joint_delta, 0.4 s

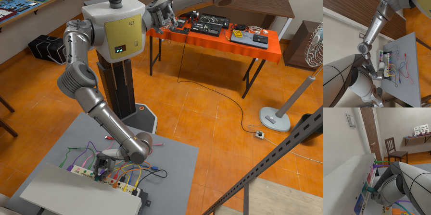R joints 91 41 -126 59 -92 98 20, 649 -455 164, 27 -68 -68, -90 -43 7, 0, tips 17 39 133, 17 61 136, 7 48 68, -11 46 60. L joints 100 62 -41 134 105 -73 -2, 445 30 567, 50 0 -86, 13 99 8, 16, tips 16 -28 122, 17 -74 124, 7 -47 80, -11 -44 71. Torso joints 770. Base. Camera 998 -435 923, -50 42 -76, 60 80 4

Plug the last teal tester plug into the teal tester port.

R500500500500500500500501t505520492i504478491m500500500r500499500 L500500500500500500500501t500501500i500500500m500500500r500500499
